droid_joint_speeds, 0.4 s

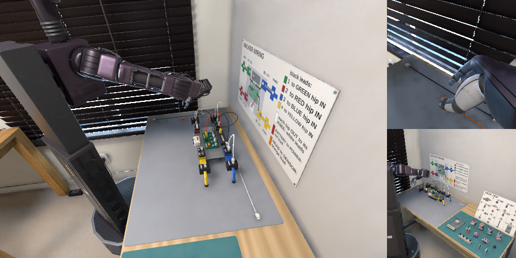R joints 55 52 -75 66 127 -64 -49, 470 -214 121, -41 33 -85, 61 79 1, 17, tips 12 19 105, 13 60 105, 6 36 62, -9 34 55, -18 32 50. Torso joints 712. Base. Camera -259 -829 646, 64 49 -60, 56 -82 -8

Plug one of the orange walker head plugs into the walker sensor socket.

[0.15, -0.50, -0.03, -0.89, 0.11, -0.46, -0.24, 0.80, 0.000, 0.000, 0.000, 0.000, 0.000, 0.000, 0.000, 0.000, 0.000, 0.000, 0.000, 0.000, 0.000, 0.000, 0.000, 0.000, 0.000, 0.000, 0.000]
